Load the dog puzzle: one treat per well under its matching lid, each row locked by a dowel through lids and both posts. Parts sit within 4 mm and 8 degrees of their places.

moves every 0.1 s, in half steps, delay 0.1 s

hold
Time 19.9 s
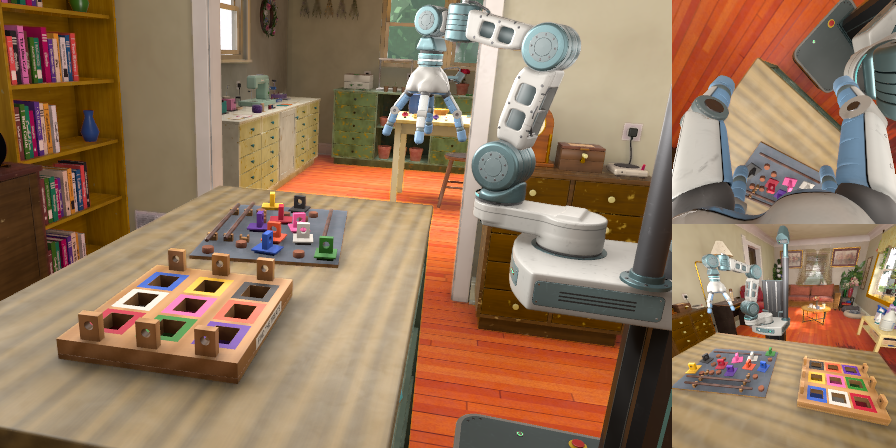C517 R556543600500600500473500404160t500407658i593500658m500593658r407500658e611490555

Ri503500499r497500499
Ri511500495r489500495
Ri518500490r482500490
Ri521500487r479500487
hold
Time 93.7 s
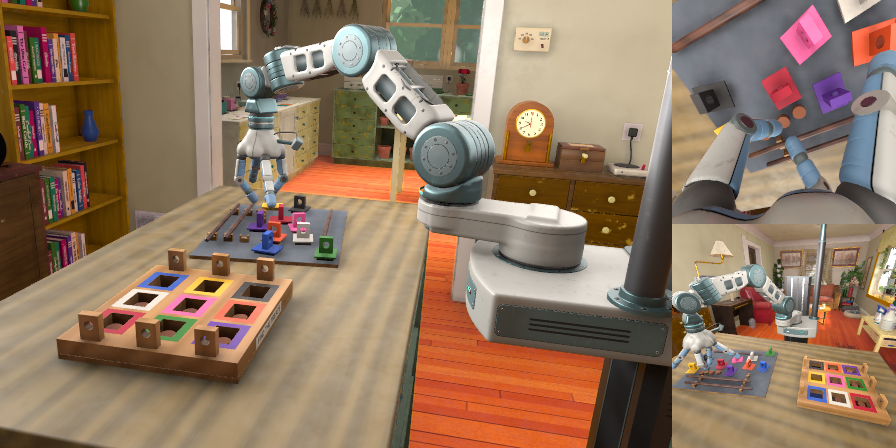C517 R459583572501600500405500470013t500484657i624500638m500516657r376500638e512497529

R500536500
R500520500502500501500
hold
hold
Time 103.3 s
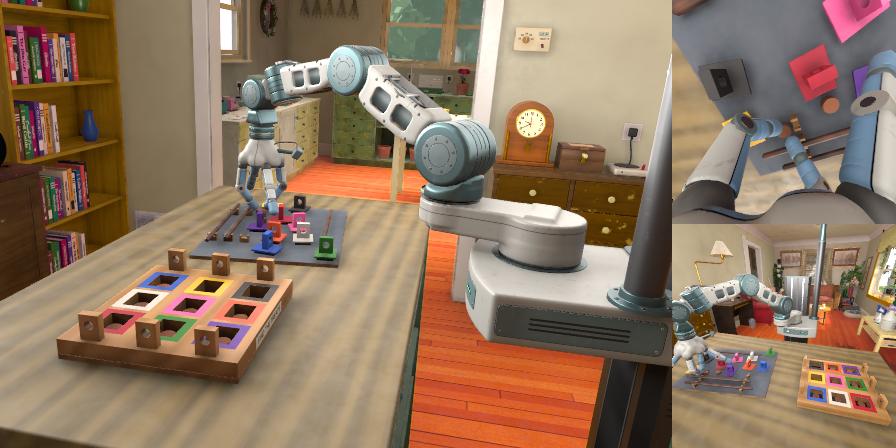C517 R457588583499600500406499465013t500484657i624500638m500516658r376500638e511506537

Rt500505500m500495500
hold
Rt500505500m500495500
Rt500505500m500495500
Rt500505500m500495500
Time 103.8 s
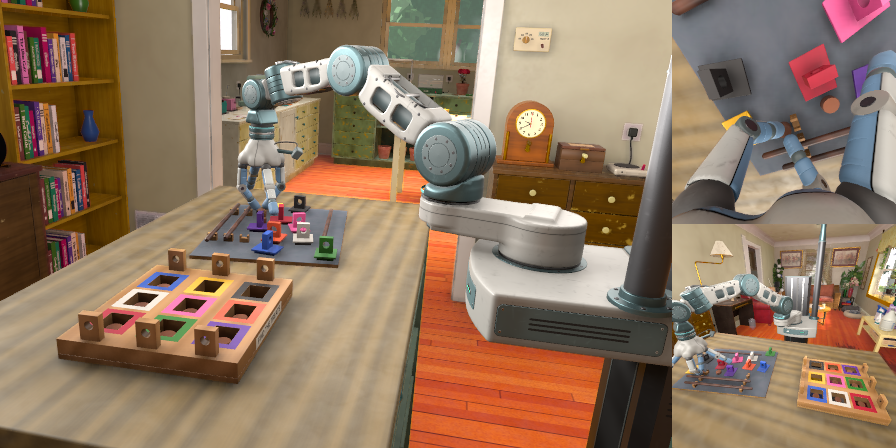C517 R457588583499600500406499465003t500489657i624500638m500511658r376500638e511506537

Rt500505500m500495500
Rt500503498i499500501m500495497r502500502
Ri496500503m500494495r506500506
Ri495500505
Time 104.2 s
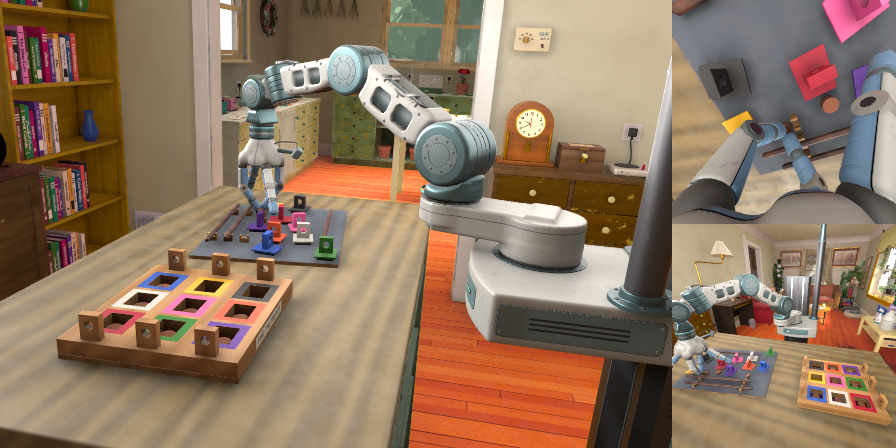C517 R457587583499600500406499465001t500491658i624500639m500510659r377500639e511506537

Rt500503498i494500505r505500505
Ri493500505
hold
Ri495500504m500495498r502500501
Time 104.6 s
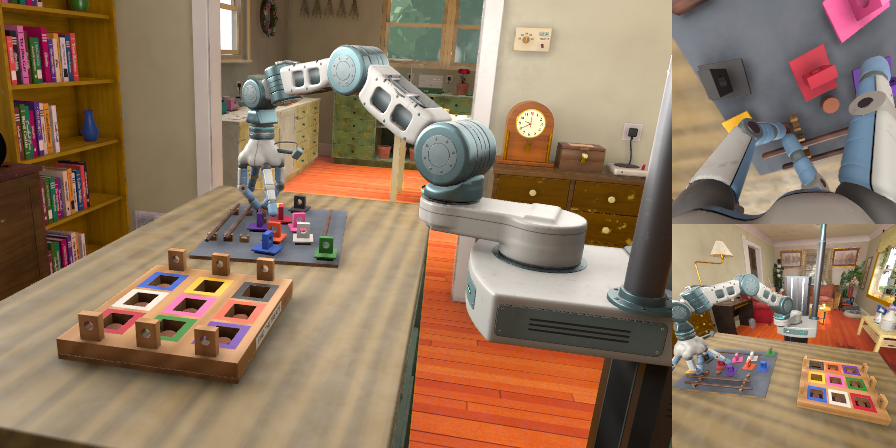C517 R457588583499600500406499465000t500490658i616500645m500510657r383500644e511506537

R500498500i495500504
R500484500
R499466497i498500501r505500504
R499444486r506500504
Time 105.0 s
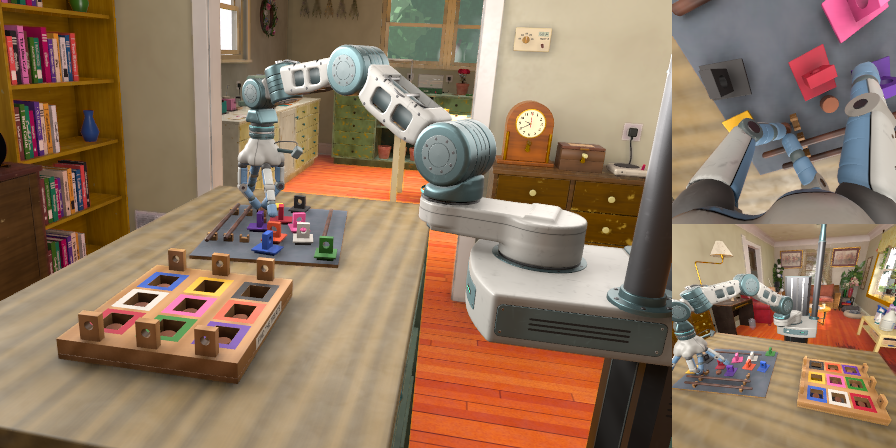C517 R457585583499600500406499465000t500491657i611500649m500510657r385500645e511505537

R500430469
R498434438501498498500i499500501r501500501
R499448413499496497500r501500501
R496468397498494499500
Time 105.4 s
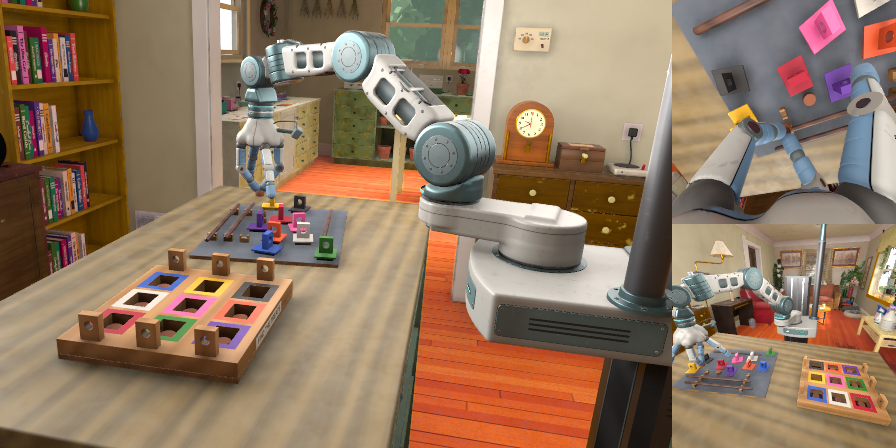C517 R457572573499600500407500464000t500491657i610500649m500509657r389500649e513495527

R497484393500494500500r499500499
R498494391500494500500i501500499e507464422
R496498390499494497500e506470427
R496500390499494497500r501500501e508474432
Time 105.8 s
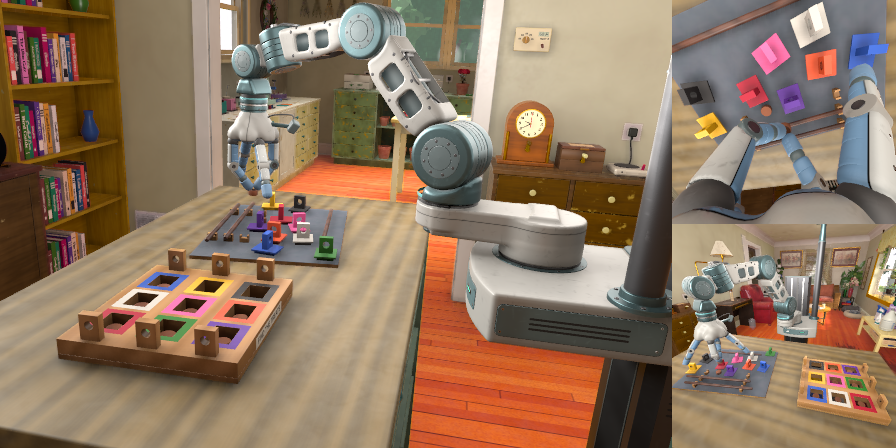C517 R456569551499600500409500460000t500491657i610500649m500509657r389500648e516486511

R497500393498494499500i499500500r502500501
R498500391500496500500
R497500389500494500500r500500499
R496500390498494499500r501500500
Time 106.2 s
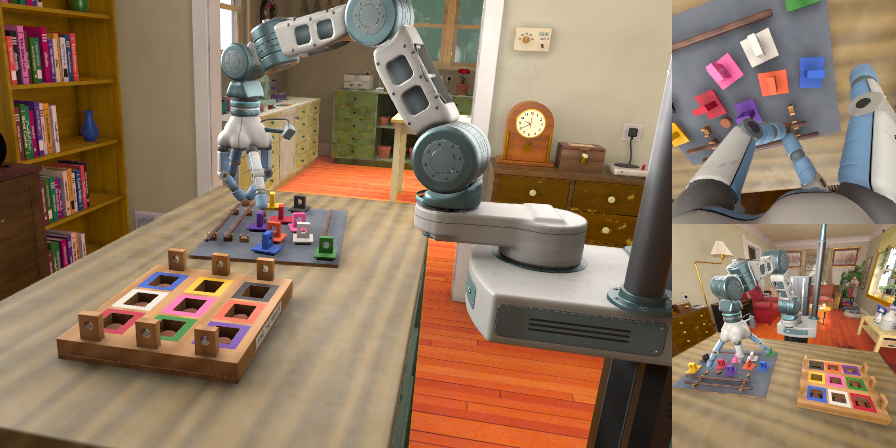C517 R455569527500600501410500456000t500491657i609500649m500509657r390500649e518481498

R496500390498494499500
R496500390500494500500
R496500390500494500500
R498500391498494499500
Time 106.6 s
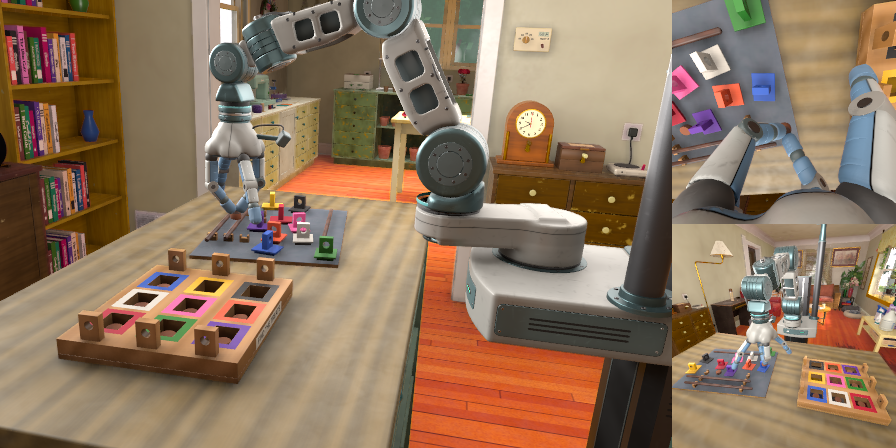C517 R454569504500600501412500452000t500491657i609500649m500509657r391500649e520479486

R497500393498494499500
R496498390500494500500
R496500390500494500500
R498506391498494499500
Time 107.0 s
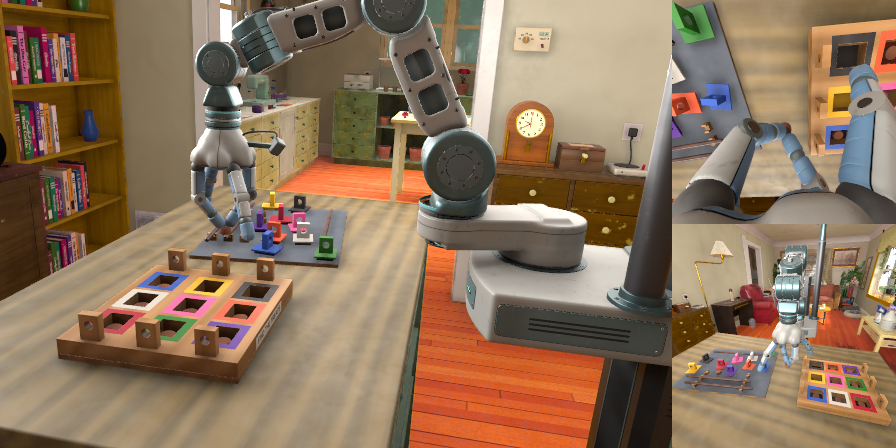C517 R453569480500600500414500448000t500491657i609500649m500509657r391500649e521479475

R497514396498494499500
R496528414
R497542435500498500500
R500544465
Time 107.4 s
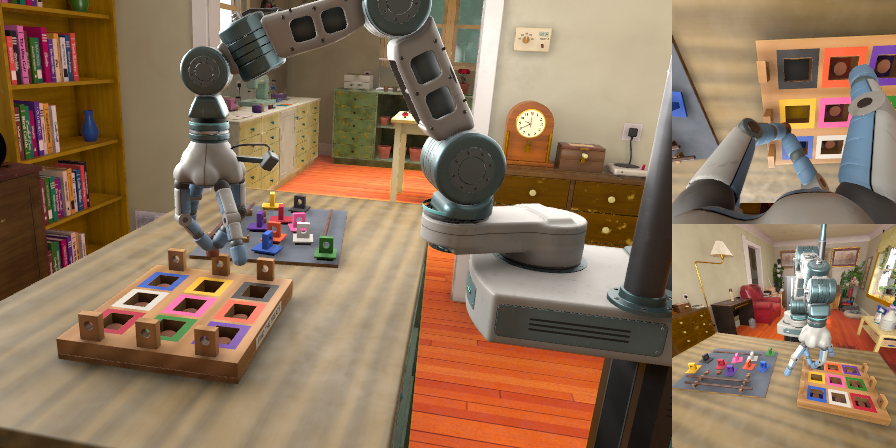C517 R453573460501600500416501446000t500491657i609500649m500509657r391500649e518481466

R500536488499498502500
R500520500
hold
hold
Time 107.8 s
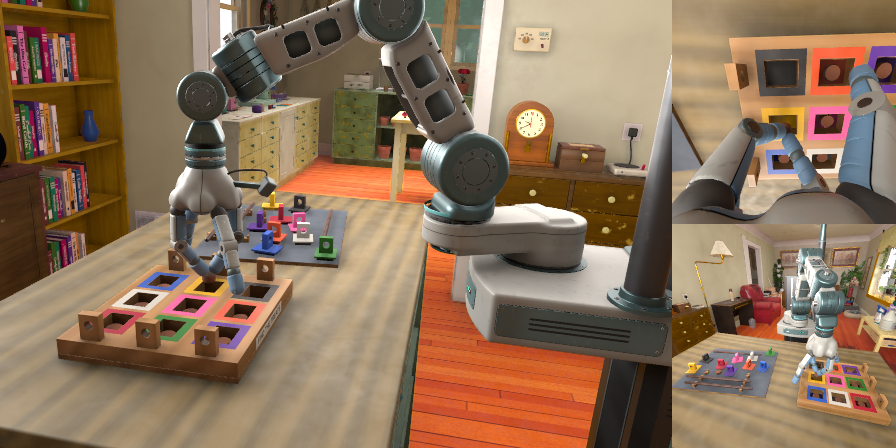C517 R453580457500600500417500445000t500491657i609500649m500509657r391500649e516482465

hold
hold
R500514500
R498526499
R498530499
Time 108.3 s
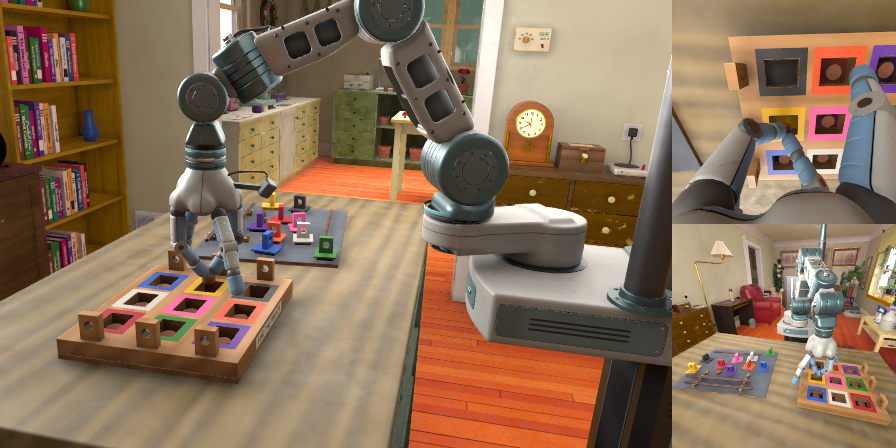C517 R453582457500600500417500445000t500491657i609500649m500509657r391500649e515483465

R500526500
R502516501t500501498i504500498m500497498r496500498
Rt500499499i509500494m500500499r490500493
Rt500497500i511500492m500503500r486500490
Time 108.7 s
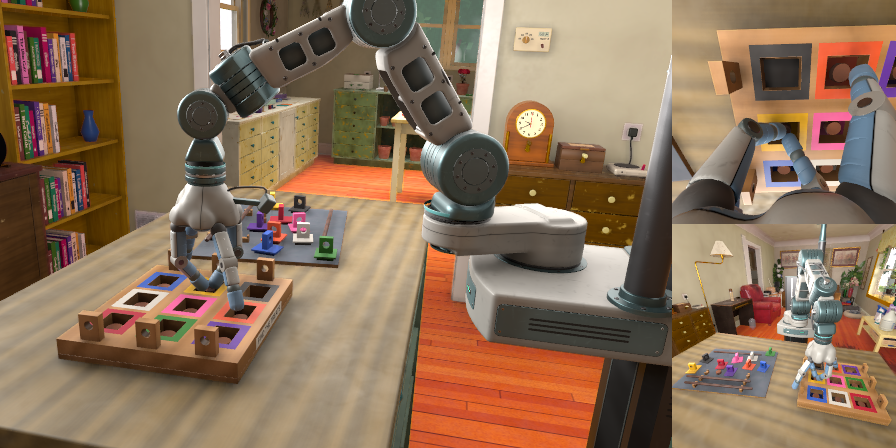C517 R452586457500600500417500445000t500490657i611500648m500509657r389500648e514484465

Ri511500491
Rt500498501m500503501r493500494
hold
hold
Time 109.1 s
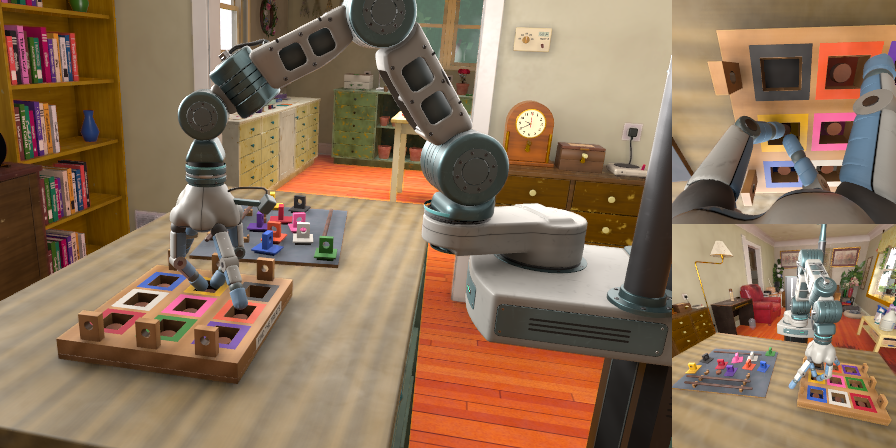C517 R452586457500600500417500445004t500488657i623500639m500511657r377500639e514484465

R500484500i501500499m500502501
R499464502t500494501m500506501
R502446513500498500500t500495500
R503440530500494500500m500503500
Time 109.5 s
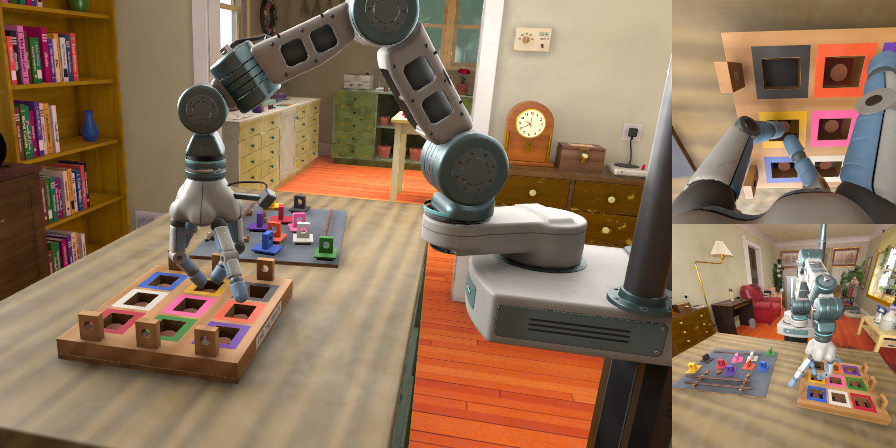C517 R453581457500600500417500445010t500485658i624500638m500514658r376500638e516482466

R503452560500488500500e522486525
R505470589501484498500
R506486606501480498500
R507496614500478500500
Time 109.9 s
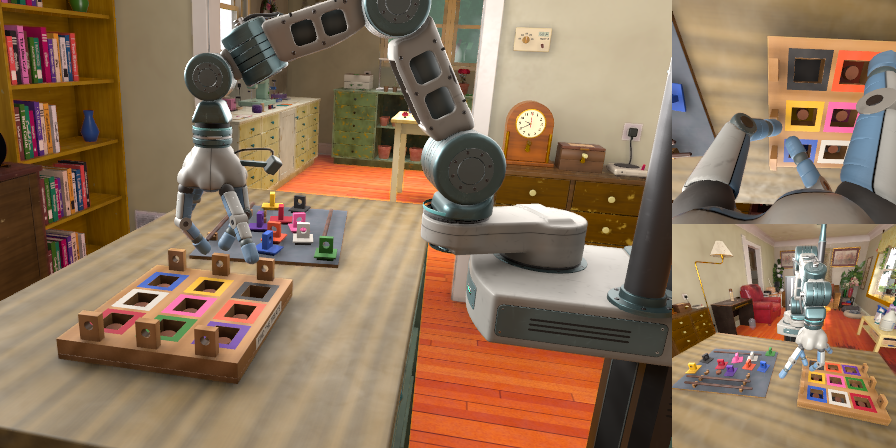C517 R453573469500600500421500438014t500483657i624500638m500516658r376500638e520479471

R507500614500480500500
R508500612500480500500
R509500610500478500500
R508500612500478500500
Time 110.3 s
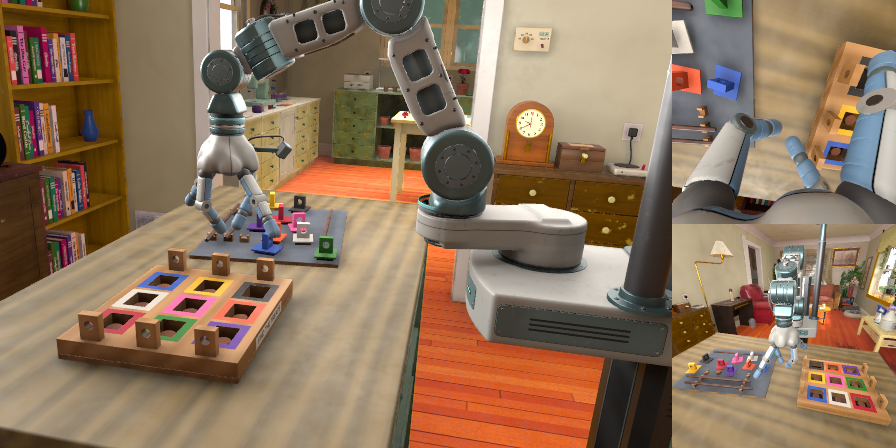C517 R455572496500600500434500425014t500483657i624500638m500516658r376500638e521479486

R508500612500480500500
R508500612502480501500
R508500612503478499500
R508500612501478498500
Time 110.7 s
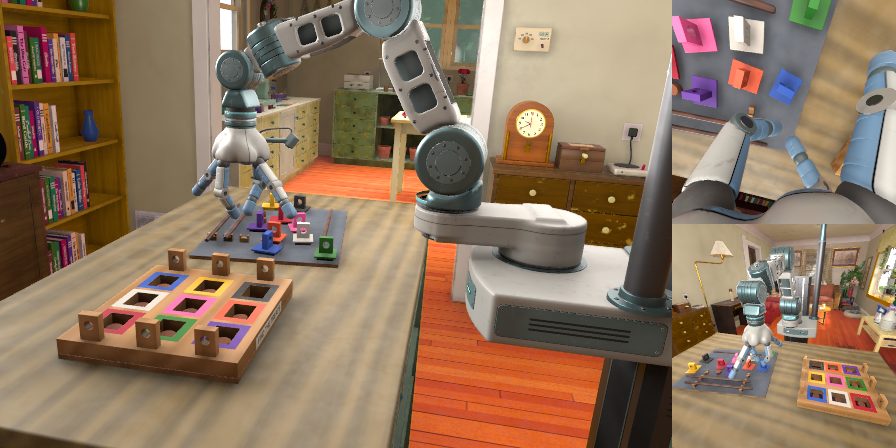C517 R457572520500600500446500416014t500483657i624500638m500516658r376500638e520480499

R506500611500480500500
R508500612502480501500
R509500610502478501500
R507504609500480500500
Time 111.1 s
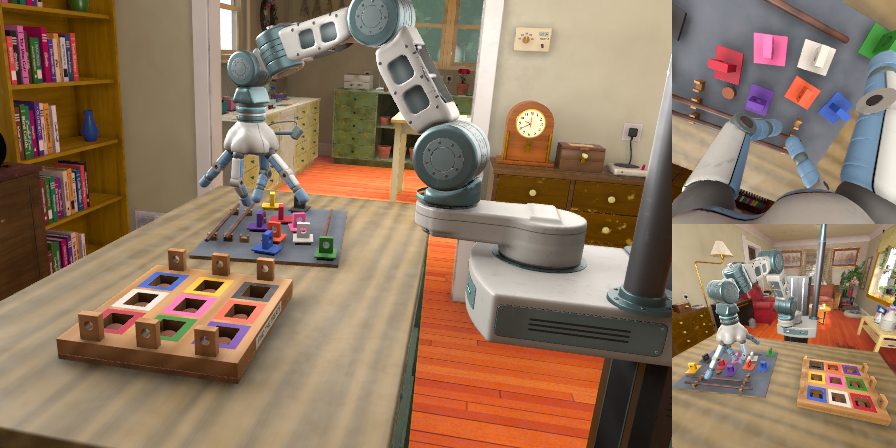C517 R458572541500600500459500409014t500483657i624500638m500516658r376500638e519483510

R506516599500482500500
R506526583502484501500
R502532550502490501500
R500530523
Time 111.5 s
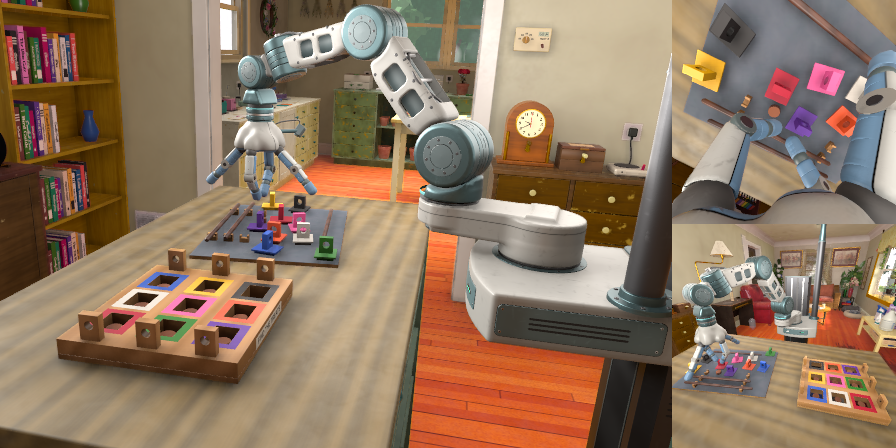C517 R460576563501600500473500404014t500483657i624500638m500516658r376500638e516490525

R499518506
R502506501
hold
hold
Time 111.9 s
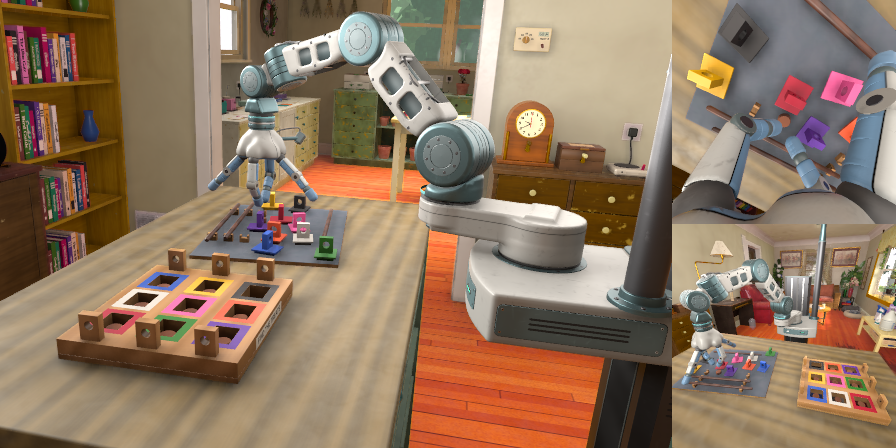C517 R460579565500600500473500404014t500483657i624500638m500516658r376500638e516491526

R498516499500498500500
R498534499
R497540501
R500534500
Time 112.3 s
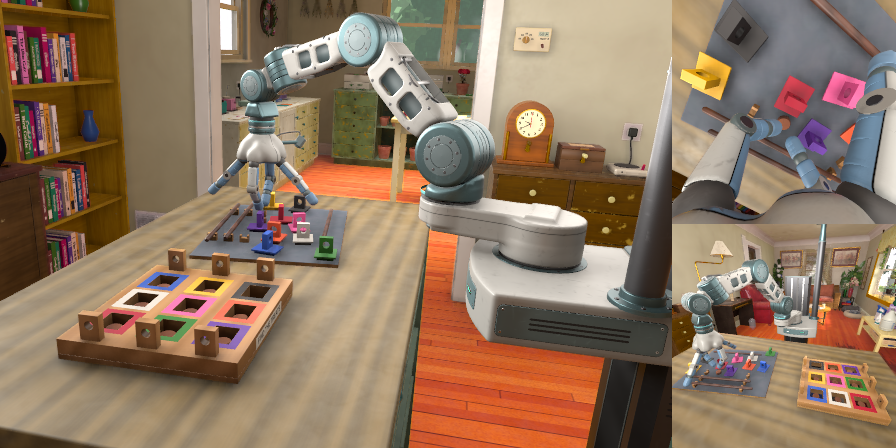C517 R460584565500600500474500403014t500483657i624500638m500516658r376500638e514493527

R500520500
hold
hold
Rt500505500m500495500
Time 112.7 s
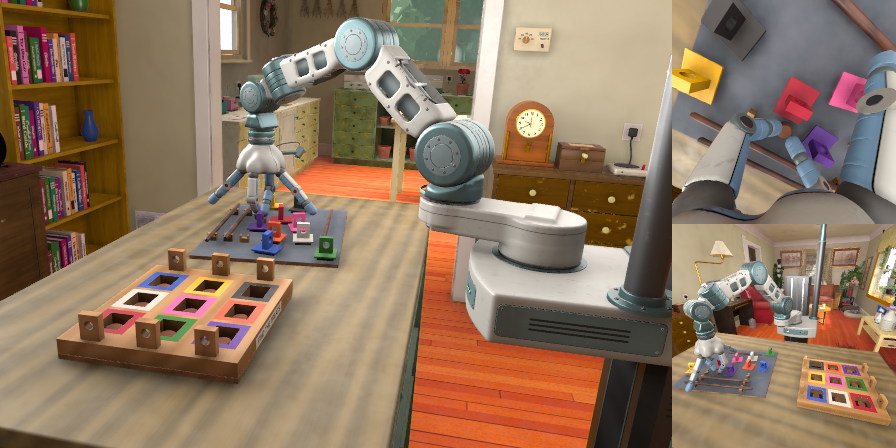C517 R460588565500600500474500403014t500483657i624500638m500516658r376500638e514494527

hold
Rt500505500m500495500
Rt500505500m500494500
Rt500505500m500495500
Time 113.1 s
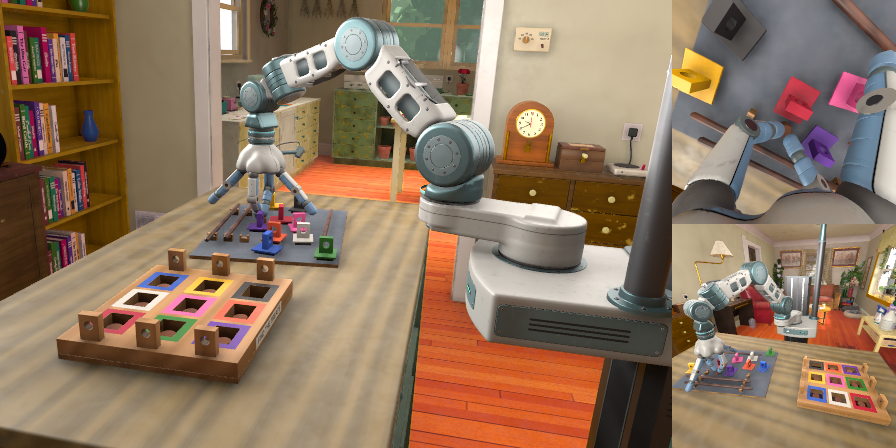C517 R460588565500600500474500403004t500488657i624500638m500512658r376500638e514494527

Rt500505500m500495500
Rt500502498i499500501m500496497
Rt500503497i496500504m500493495r503500503
Ri494500505r505500504
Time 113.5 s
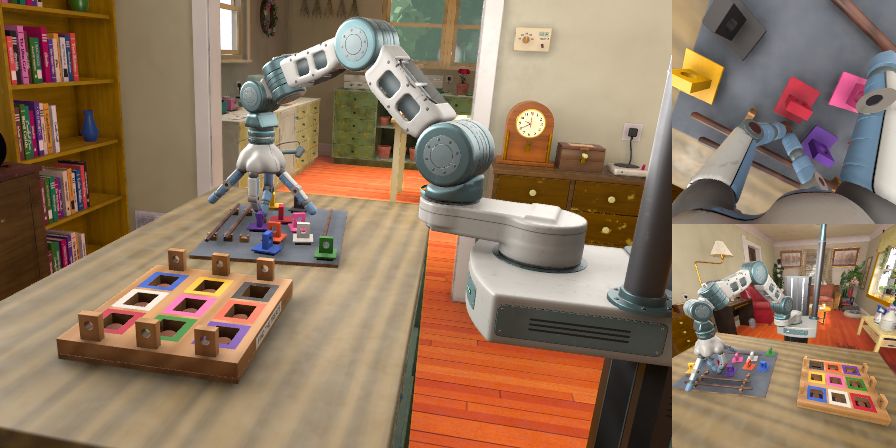C517 R460588565500600500474500403001t500490658i623500639m500510658r376500639e514494527

Ri493500506r506500505
Ri493500505m500494497r505500504
R500498500i493500505r507500505
R501486498i493500505r507500505
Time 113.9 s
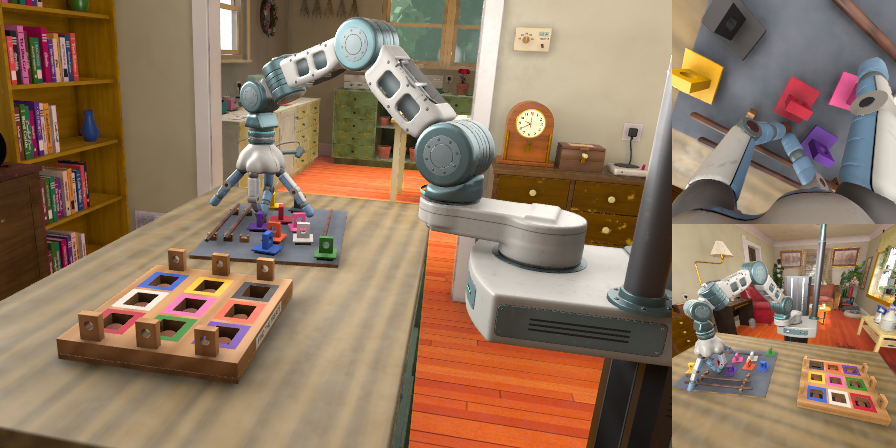C517 R460587565500600500474500403000t500490657i615500646m500509657r383500644e514494527

R502468497r507500505
R502446485500498500500
R502432469500494500500
R505434440500490500500
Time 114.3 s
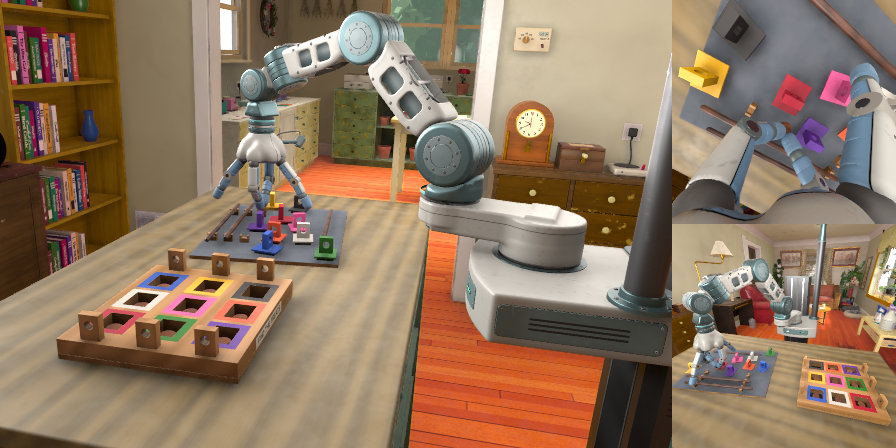C517 R460577562500600500476500403000t500490657i610500649m500509657r390500649e517489523

R509446419500486500500e525458438
R511466404500482500500e525462431
R511484397498482499500
R512494395498482499500
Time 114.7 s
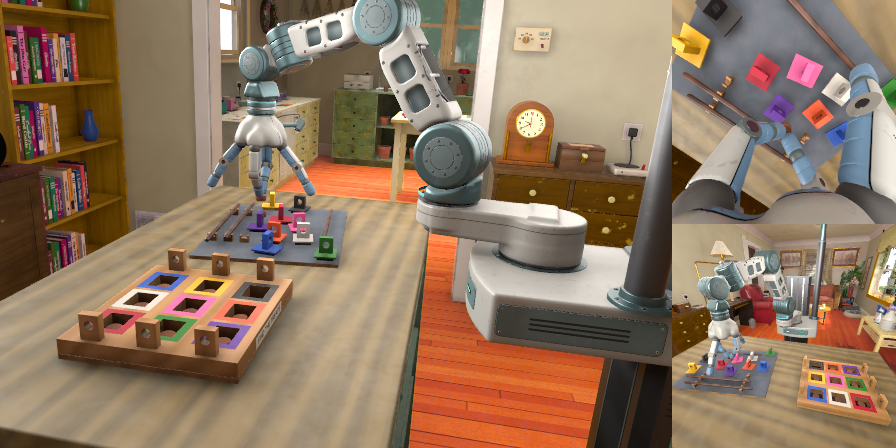C517 R462569542499600500488500401000t500490657i610500649m500509657r390500649e522481510

R512498395498480499500
R513500393499480497500
R513500393501482498500
R512500395500482500500
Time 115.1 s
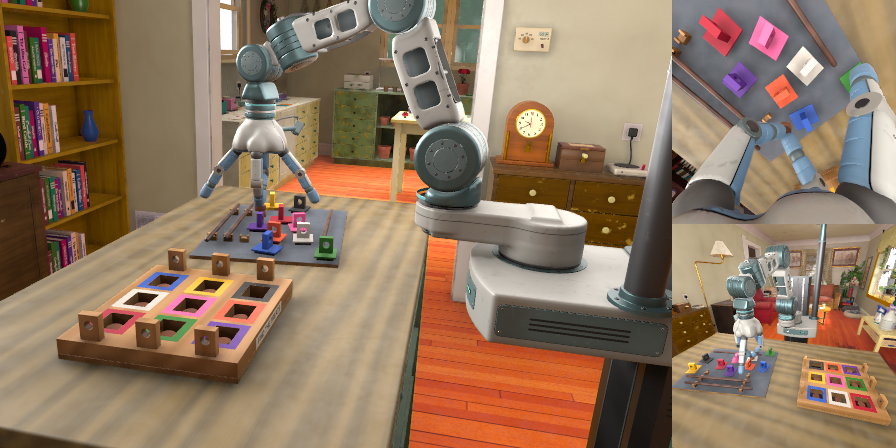C517 R465569520500600501502501400000t500490657i610500649m500509657r390500649e528476497

R512498395498482499500
R512500395498480499500
R513500393498480499500
R513500393500482500500
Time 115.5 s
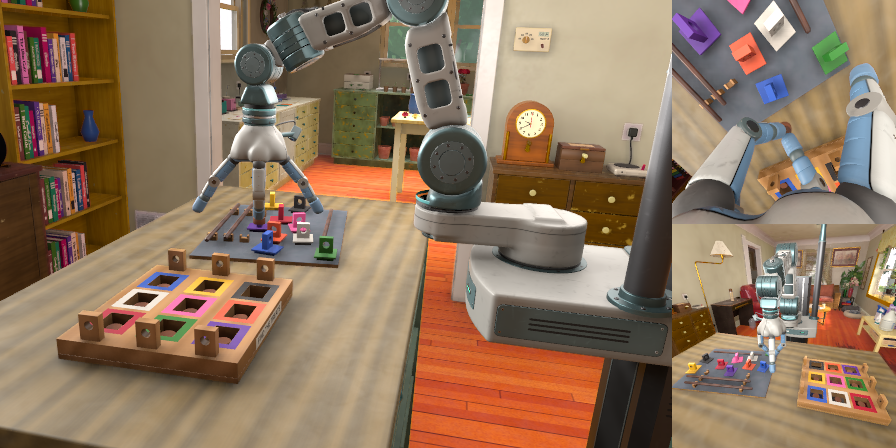C517 R467569497500600500516500401000t500490657i610500649m500509657r390500649e532474487

R512500395500482500500
R510500394498480499500
R512502395498480499500
R511508397500482500500
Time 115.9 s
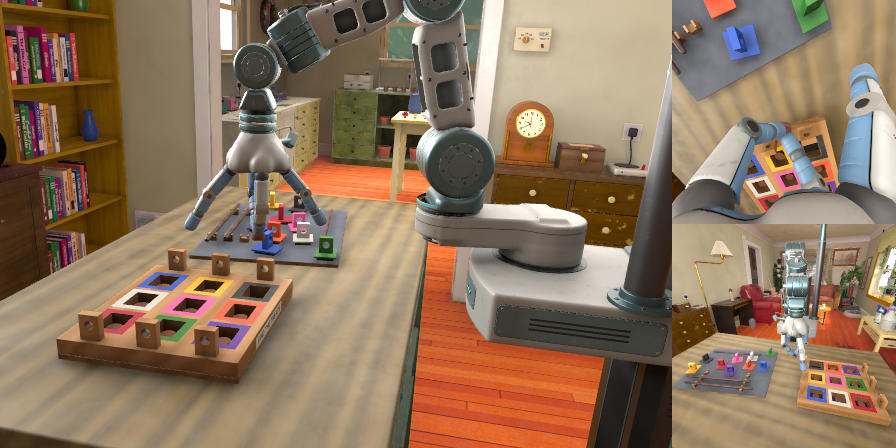C517 R469569474500600500529500404000t500490657i610500649m500509657r390500649e535473478

R511516399500482500500e497502451
R510530413498484499500
R508542432498488499500
R504540463
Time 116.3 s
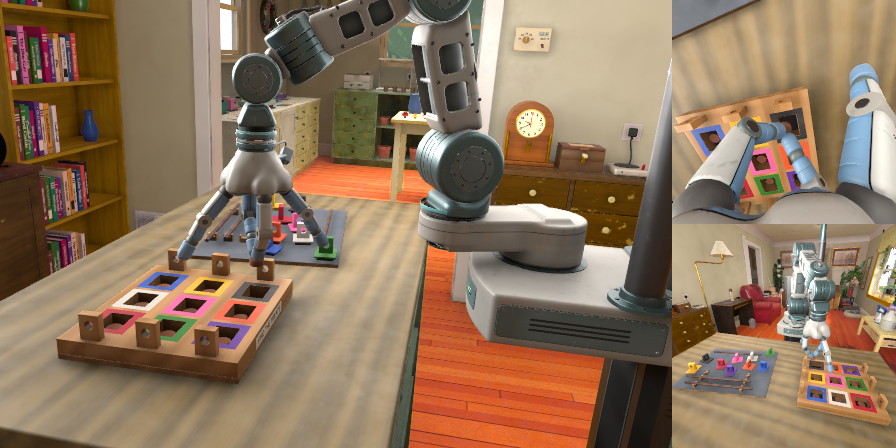C517 R472575456500600500540500408000t500490657i610500649m500509657r390500649e532474469

R502532485499498502500
R502518497
R500506500
hold
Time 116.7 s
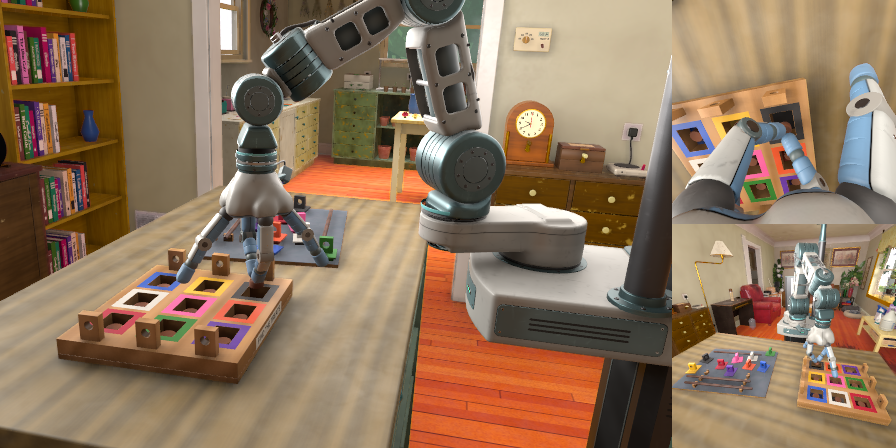C517 R472580453500600500541500409000t500490657i610500649m500509657r390500649e530475468

hold
hold
R499514502
R499528502
R502534501501498498500
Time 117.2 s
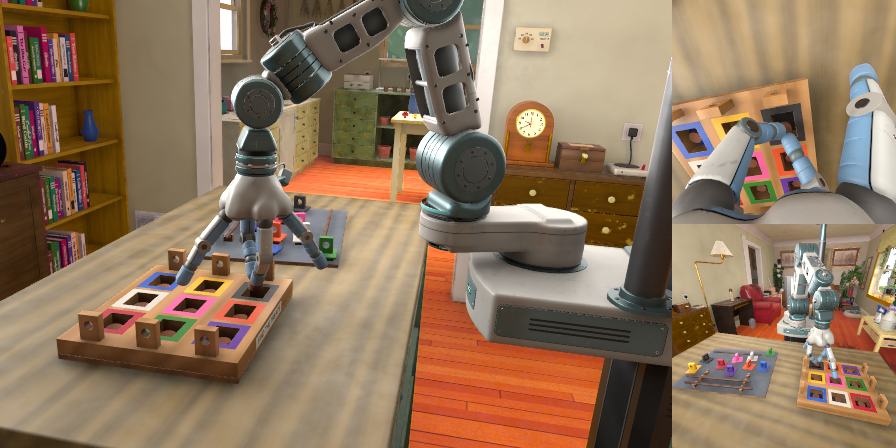C517 R471583454500600500541500409000t500490657i610500649m500509657r390500649e529476468

R502530501i499500500r501500500
R502518501500500500500t500502499i503500498m500497498r497500498
R500506500t500499500i510500493m500501500r490500493
Rt500498500i514500490m500503500r489500492
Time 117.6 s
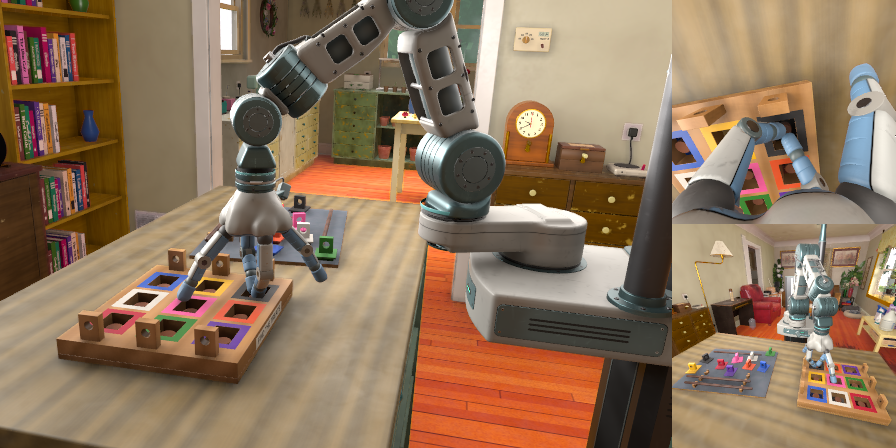C517 R472587454500600500541500409000t500490657i613500647m500509657r387500647e526477467

Rt500497500i511500491m500504500r489500491
hold
R500500500t500499500
hold
